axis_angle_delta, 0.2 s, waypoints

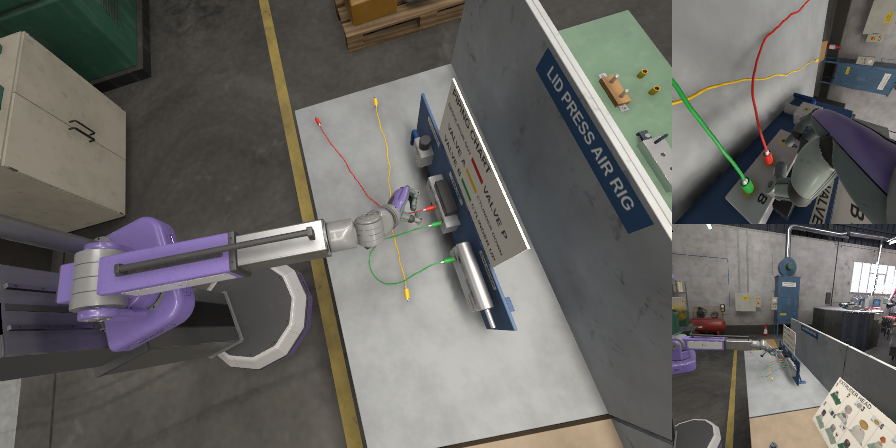R 855 -163 118, 72 -37 -59, 29 93 -23, 10, tips 18 27 104, 18 70 105, 6 35 81, -8 29 71, -18 31 64. Base. Camera 628 -396 980, 0 34 -94, 88 -44 -16

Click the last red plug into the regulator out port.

position: -2.4 0.6 1.3; rotation: 0.28 0.94 0.16 0.1; gripper: 1.0; thumb: -0.1 0.0 0.0; index: 0.0 -0.1 0.0; middle: 0.0 0.1 0.4; ring: 0.0 0.1 0.2; little: 0.0 0.1 0.3
